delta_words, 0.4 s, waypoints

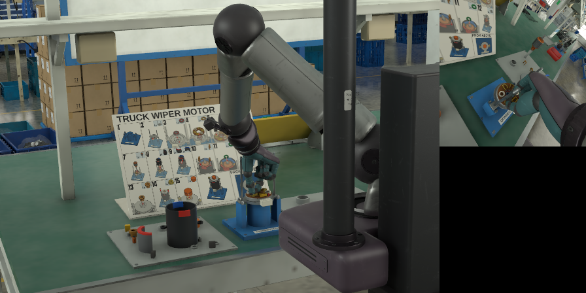R 73 555 1781, -7 100 7, 66 -1 75, 3, tips 15 35 125, 16 60 126, 7 45 63, -10 42 56, -22 41 51. Base. Camera 662, -1 24 97, 100 3 0

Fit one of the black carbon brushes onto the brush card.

R left 3 down 2 tipnear 3 tipright 3 close 3t502512497i501489496m500500500r500500500l500500500 B500500500
